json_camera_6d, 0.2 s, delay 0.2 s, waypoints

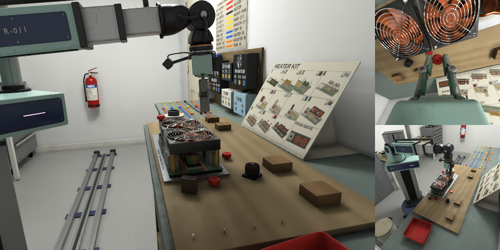R 48 -56 705, 8 96 25, 7 -26 96, 23. Base. Camera 276, -3 -97 -24
{"arm": {"position": [0.048, -0.056, 0.705], "rotation": [-0.994, 0.063, 0.085, 0.066, -0.256, 0.964], "gripper": 0.023}, "base": [0.000, 0.000, 0.000]}

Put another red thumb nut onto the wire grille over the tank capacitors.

{"arm": {"position": [0.041, -0.031, 0.708], "rotation": [-0.999, 0.024, 0.030, 0.023, -0.241, 0.970], "gripper": 0.014}, "base": [0.000, -0.001, 0.000]}
